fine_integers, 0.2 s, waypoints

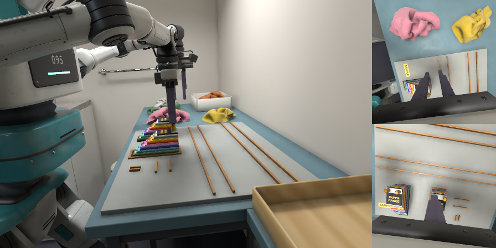R 409 153 117, 1 1 -100, 11 -99 -1, 0. L 426 389 159, 0 0 -100, 99 11 0, 30. Base. Camera 479 -587 294, -3 97 -26, 100 2 -7
40943,15251,11689,-31289,-1789,-86,0,42559,38876,15885,20985,23378,83,2991,0,0,0

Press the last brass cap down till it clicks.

40922,14944,13089,-31344,-1817,-2,5,42716,38940,15836,20996,23376,44,2991,3,-1,-4
